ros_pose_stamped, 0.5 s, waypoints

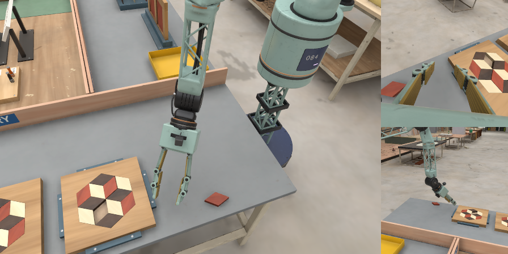R 488 -787 80, 57 -40 -72, -58 -82 0, 70. Base. Camera 892 -891 928, -60 25 -76, 34 94 5
pose: {position: {x: 0.4878, y: -0.7873, z: 0.0801}, orientation: {x: 0.884, y: -0.280, z: 0.356, w: 0.112}}
gripper: {position: 0.0699}
base: {forward: 0.0000, left: 0.0000, turn_left: 0.000}

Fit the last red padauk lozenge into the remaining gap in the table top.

pose: {position: {x: 0.5237, y: -0.6318, z: 0.0683}, orientation: {x: 0.769, y: -0.513, z: 0.318, w: 0.209}}
base: {forward: -0.0001, left: 0.0000, turn_left: 0.000}
